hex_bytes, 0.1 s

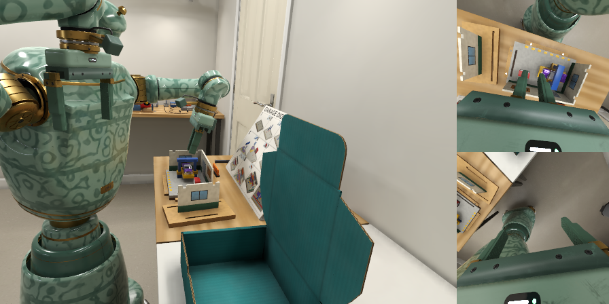R -263 114 543, 0 100 0, -28 0 -96, 110. L -100 265 890, -27 96 -6, -30 -3 95, 21. Base. Camera 410, 2 29 96, 100 -6 0

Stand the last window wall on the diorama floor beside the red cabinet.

8008008008008008000008176E17E68167887DCCEA800800800
